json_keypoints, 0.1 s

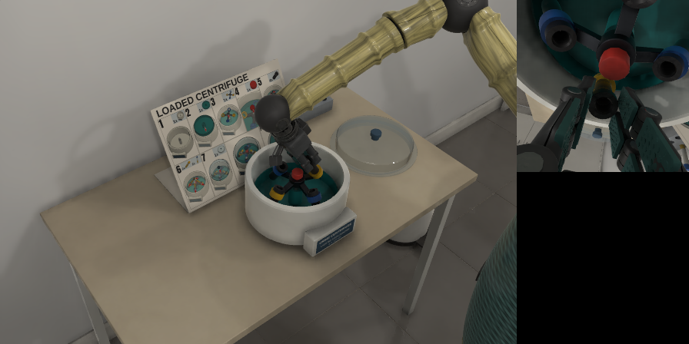R 699 -35 174, -11 -49 -86, 98 -22 0, 28. Base. Camera 102 869 1146, 47 -56 -69, -76 -65 1
{"arm": {"points": [711.2, 23.9, 278.0, 675.4, -30.1, 174.3, 721.8, -40.3, 174.4]}, "base": [0.0, 0.0, 0.000]}

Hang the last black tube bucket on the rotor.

{"arm": {"points": [708.2, 8.9, 253.8, 685.7, -47.9, 150.1, 705.3, -52.2, 150.1]}}
